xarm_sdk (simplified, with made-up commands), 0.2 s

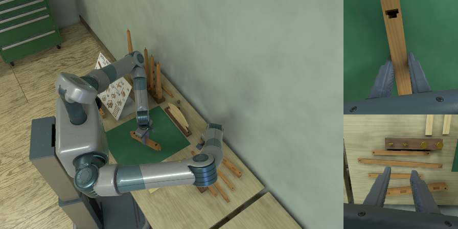R 637 -74 1055, 0 0 -100, -24 97 0, 40. L 339 249 820, 0 -2 -100, -69 -72 1, 26. Base. Camera 253 -760 2448, 15 58 -80, 97 -23 2
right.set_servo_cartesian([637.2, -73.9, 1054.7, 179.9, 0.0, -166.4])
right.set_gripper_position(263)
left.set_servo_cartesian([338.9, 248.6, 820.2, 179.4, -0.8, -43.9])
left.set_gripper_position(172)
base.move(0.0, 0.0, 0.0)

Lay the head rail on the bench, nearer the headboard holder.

right.set_servo_cartesian([631.4, -90.3, 985.9, 179.9, -0.1, -164.4])
left.set_servo_cartesian([336.4, 279.2, 802.3, 179.9, -0.4, -48.9])
left.set_gripper_position(0)
